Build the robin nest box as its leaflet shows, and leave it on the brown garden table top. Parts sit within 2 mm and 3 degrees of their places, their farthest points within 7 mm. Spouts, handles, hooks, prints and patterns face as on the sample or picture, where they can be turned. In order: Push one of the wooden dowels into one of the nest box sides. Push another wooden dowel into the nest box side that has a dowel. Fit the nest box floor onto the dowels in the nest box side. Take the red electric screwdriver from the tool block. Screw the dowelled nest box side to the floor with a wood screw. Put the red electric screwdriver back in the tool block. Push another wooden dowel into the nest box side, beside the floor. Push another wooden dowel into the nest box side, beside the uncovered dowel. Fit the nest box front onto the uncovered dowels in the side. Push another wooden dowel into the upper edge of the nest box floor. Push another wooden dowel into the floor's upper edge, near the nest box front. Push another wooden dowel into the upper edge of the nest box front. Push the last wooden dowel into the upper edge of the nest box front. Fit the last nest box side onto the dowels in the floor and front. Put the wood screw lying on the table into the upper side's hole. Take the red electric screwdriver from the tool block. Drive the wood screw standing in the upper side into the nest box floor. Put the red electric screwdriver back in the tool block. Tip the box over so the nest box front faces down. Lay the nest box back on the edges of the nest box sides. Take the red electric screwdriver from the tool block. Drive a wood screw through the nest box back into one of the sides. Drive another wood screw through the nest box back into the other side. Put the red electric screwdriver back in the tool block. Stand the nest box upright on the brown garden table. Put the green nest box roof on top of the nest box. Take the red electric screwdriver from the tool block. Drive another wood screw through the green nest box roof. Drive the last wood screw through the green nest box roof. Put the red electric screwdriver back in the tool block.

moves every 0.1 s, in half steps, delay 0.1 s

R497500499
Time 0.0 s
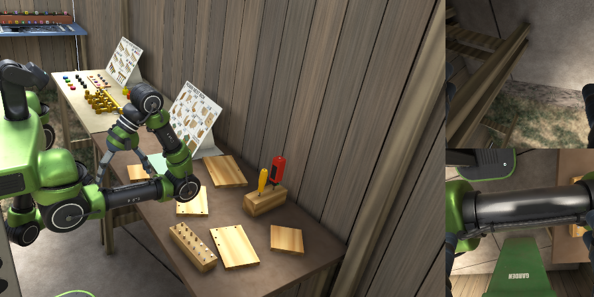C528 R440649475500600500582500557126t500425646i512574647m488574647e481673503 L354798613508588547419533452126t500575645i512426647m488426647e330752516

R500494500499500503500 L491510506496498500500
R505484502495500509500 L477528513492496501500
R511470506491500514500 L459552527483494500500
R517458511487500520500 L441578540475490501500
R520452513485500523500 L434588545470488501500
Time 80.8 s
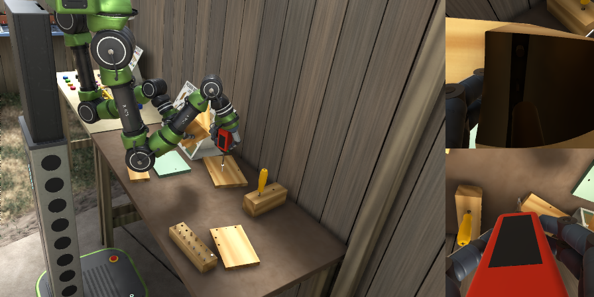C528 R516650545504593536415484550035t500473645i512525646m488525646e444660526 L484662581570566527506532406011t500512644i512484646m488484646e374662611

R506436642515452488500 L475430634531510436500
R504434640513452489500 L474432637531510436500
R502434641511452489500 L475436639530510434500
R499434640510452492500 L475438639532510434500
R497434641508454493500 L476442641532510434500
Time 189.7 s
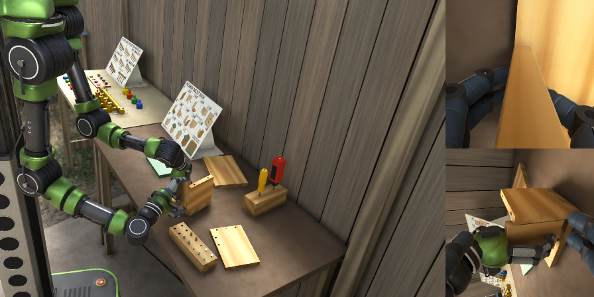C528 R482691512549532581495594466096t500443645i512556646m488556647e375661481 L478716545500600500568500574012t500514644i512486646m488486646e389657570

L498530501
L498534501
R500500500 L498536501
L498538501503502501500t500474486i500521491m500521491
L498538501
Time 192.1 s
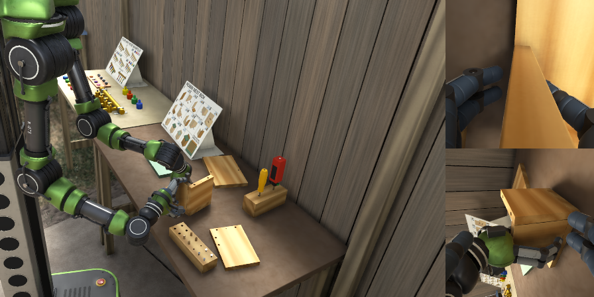C528 R482691511549532581495594466096t500443645i512556646m488556647e375661481 L478718544500600501568499573034t500526645i512475646m488475647e389657570

L498430501
L498406501
L498388501
L498380501
L498382501
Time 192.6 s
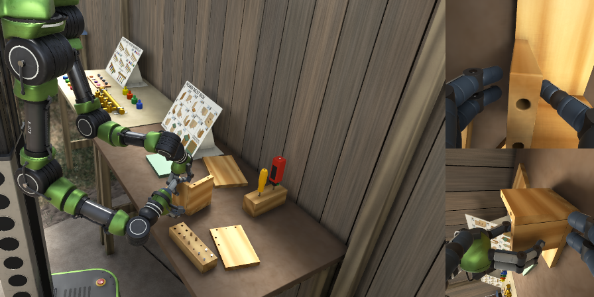C528 R482691511549532581495594466096t500443645i512556646m488556647e375661481 L478703544500600501568499573034t500526645i512475646m488474647e390657570

L496392501
L496424501
L496456501
hold
hold
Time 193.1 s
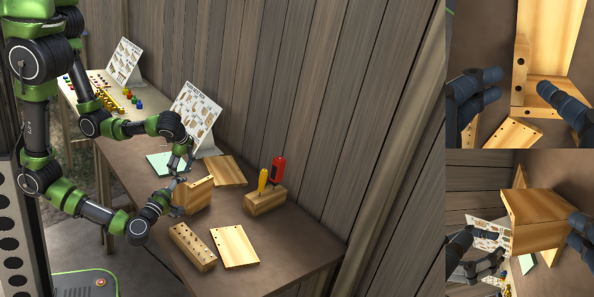C528 R482691511549532581495594466096t500443645i512556646m488556647e375661481 L478688544500600501568499573034t500526645i512475646m488474647e392656568

hold
hold
R499498481500506500500 L487494490499506498500t500497501i500504501m500505500
R504498460500514500500 L479490478499514496500t500490501i500511501m500511500
R506496429502524499500 L468484461498526494500t500490497i500508498m500509497
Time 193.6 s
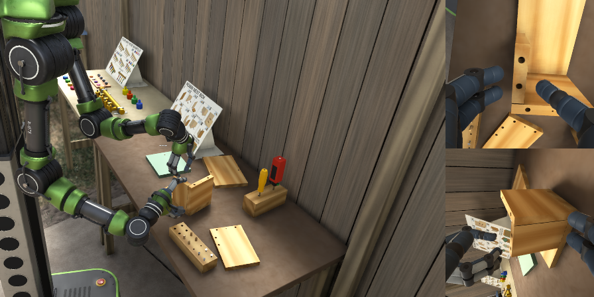C528 R482691510550532581494594466096t500443645i512556646m488556647e375661482 L478687544500600501569499572030t500524646i512477647m488477647e392656568

R510496404503532501500 L464484446497536493500t500497500i500503500m500503500
R511496386503536501500 L469492433496544491500t500494498i500505498m500504499
R514498376503540501500 L480502422494546491500t500481492i500516494m500515495
R515498374502542499500 L499518410496548495500t500499500i500502500m500501500
R517498373502542499500 L515530402497550497500t500490496i500509497m500509497
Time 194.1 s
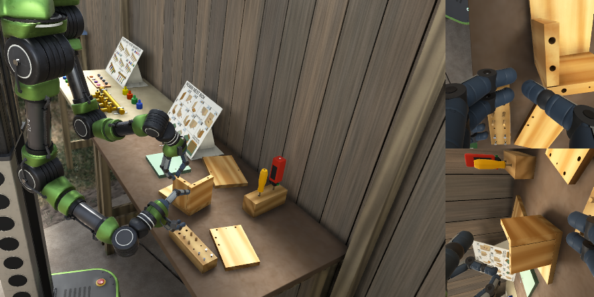C528 R485691491566531569487594470096t500443645i512556646m488556647e374661485 L473685532505600499585496553000t500507641i512492643m488491644e387658568

R516498371502542499500 L530542391500550500500t500509505i500494503m500494503
R517496373503542501500 L540548388500550500500
R512496383501538502500 L542552383503550501500
R512496399500534500500 L544554382503550503500i500497501
R509496419500526500500 L541554381503550503500
